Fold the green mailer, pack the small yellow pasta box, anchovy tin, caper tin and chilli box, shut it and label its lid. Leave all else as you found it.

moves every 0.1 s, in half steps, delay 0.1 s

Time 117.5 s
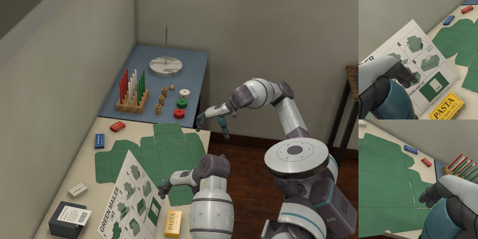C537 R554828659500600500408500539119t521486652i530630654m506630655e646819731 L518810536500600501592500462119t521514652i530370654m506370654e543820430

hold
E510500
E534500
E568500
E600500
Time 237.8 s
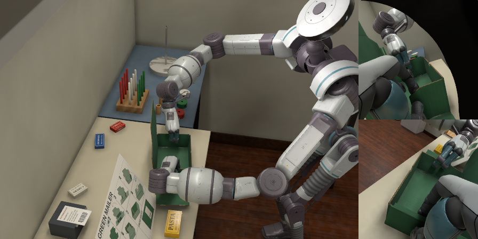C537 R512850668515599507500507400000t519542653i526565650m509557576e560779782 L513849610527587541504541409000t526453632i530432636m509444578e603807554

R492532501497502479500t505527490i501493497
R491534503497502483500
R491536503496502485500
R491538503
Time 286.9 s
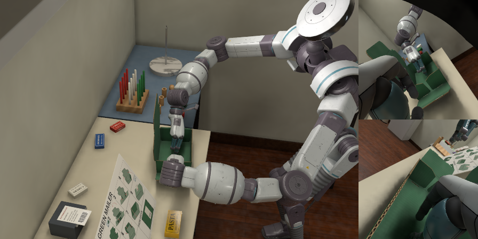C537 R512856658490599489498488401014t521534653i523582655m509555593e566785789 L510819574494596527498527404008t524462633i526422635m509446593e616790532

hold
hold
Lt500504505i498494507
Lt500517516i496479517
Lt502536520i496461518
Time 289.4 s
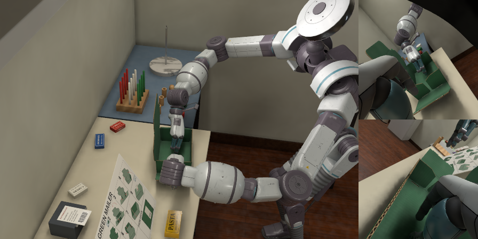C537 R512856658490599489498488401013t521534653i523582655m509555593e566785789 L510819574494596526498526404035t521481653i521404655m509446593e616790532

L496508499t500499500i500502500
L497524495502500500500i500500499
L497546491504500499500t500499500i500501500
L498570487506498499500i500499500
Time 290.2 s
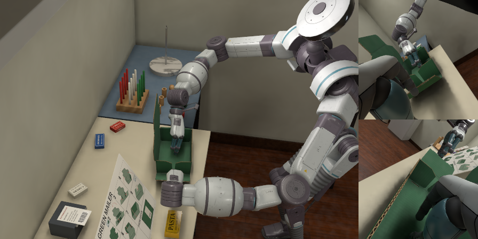C537 R512856658490599489498488401013t521534653i523582655m509555593e566785789 L510840573495593538499538407035t521480653i521404655m509446593e617800537

L499482577516500501500
L498454591514500500500
L498456591512500500500
L497470589514500500500e502518513
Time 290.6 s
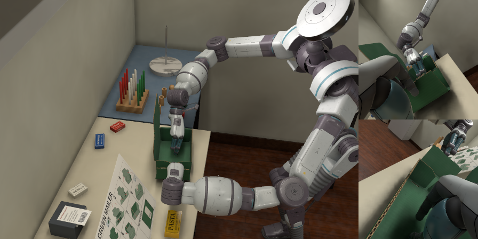C537 R512856658490599489498488401014t521534653i523582655m509555593e566785789 L511834590495588547499547412035t521480653i521404654m509446593e618804539

Rt502493502 L497482587514500498500e500520514
L498496581514500498500e501526518
L500508571512500500500e500528522
L499510555
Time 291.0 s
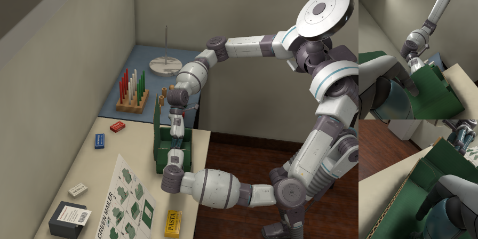C537 R512856659490599489498488401013t522535653i523582655m509555593e566785789 L511831608495583555499555417035t521480653i521404654m509446593e618809543

L497508540506500499500
L498510534507500497500
L498510536505500497500
L497510540503502496500
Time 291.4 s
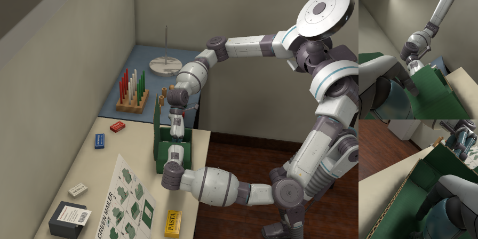C537 R512856658490599489498488401014t522534653i523582655m509555593e566785789 L511832616496581559499559419034t521480653i522405654m509446593e617812546

Rt501493501 L496512544501504496500
L497522542494504497500
L495526538489502496500i499498501
L496526526482502497500e486488500
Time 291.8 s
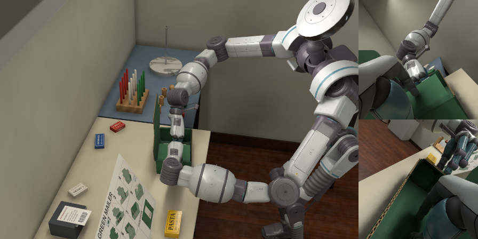C537 R512856659490599489498488401013t521534653i523582655m509555593e566785789 L511836624500583556499556417035t521480653i521404655m509446593e614813550

Rt501493502 L497522516478502498500i500499500
L498518510476502498500
L496516510476500498500t500499500
L497512506484500499500
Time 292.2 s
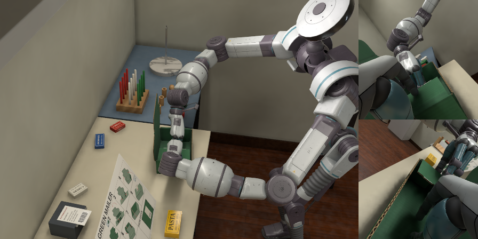C537 R512856658490599489498488401014t521534653i523582655m509555593e566785789 L511839626501591542499542409036t521481653i521403655m509446593e611809549

hold
Lt500498500i500501500
hold
L496506501498500500500t501495500i501504500
L497510506484500501500t501494499i501506499m500500498
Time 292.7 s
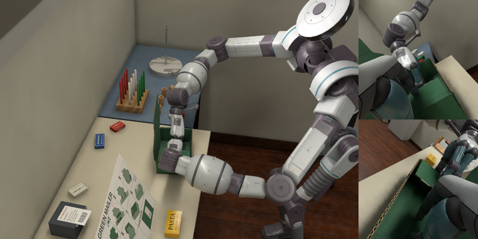C537 R512856658490599489498488401013t521534653i523582655m509555593e566785789 L511840626501592539499539408036t521481653i521403655m509446593e611809549

L497512508471500503500t500494499i501507499m500500497
L497512508462500506500m500500497
L497512506462498506500t500495500m500500498
L497514504462500506500t500495500i500504500m500500498
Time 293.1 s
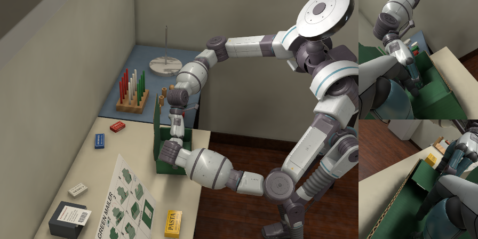C537 R512856658490599489498488401013t521534653i523582655m509555593e566785789 L511842627498598519498519402031t522478653i522407654m509446590e608803547

L498516502462500506500t500495500e478466496
L498516502461500505500t500495500i500504500
L498516500462500506500i500504500
Rt502493501 L498518498465502504500t500496500i500505500
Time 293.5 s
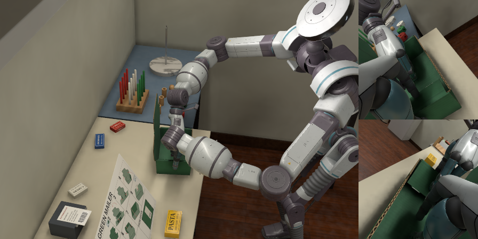C537 R512856658490599489498488401013t521535653i523582655m509555593e566785789 L511845626494599491498491400025t522473653i522410654m509446588e603797547

L496518497467502504500t500496499
L496516497473500501500t500496499i500504500
Rt502493502 L497512495482500501500t500496500i500504500
L497508493t500497500
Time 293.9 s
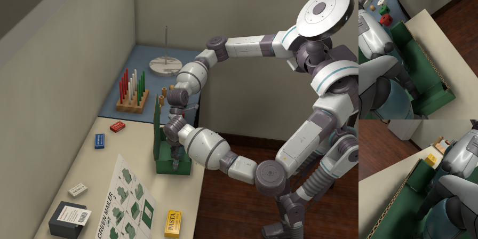C537 R512856659490599489498488401013t521535653i523582655m509555593e566785789 L511847625492595470498470405018t522469652i523415654m509446588e599794550

L497506493t500497500i500503500
L497506491t500497500i501504500
L497506491502500498500
Lt500498500i501505499
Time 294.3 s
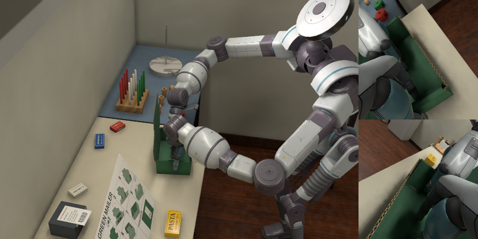C537 R512856659490599489498488401013t521535653i523582655m509555593e566785789 L511848624491595469498468405014t522465652i523416654m509446588e599794549

L497504495502500500500
hold
Rt502492501
R498502500500500500500 L498502500
